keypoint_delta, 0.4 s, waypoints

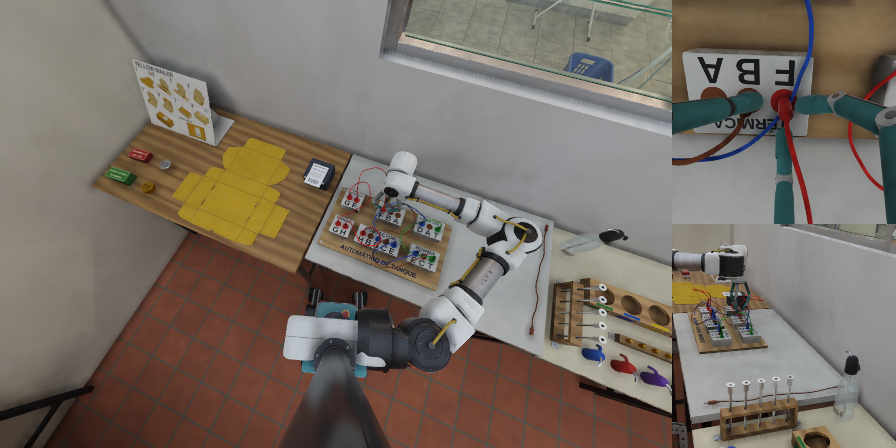R 208 916 436, 0 100 1, -64 0 77, 28, tips 0 -26 200, 15 9 200, -15 9 199. Base. Camera 1006, 0 93 36, 100 0 0

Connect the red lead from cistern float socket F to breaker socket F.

R501487473504501499496501503t500500500i500499500m500500500 B500500500
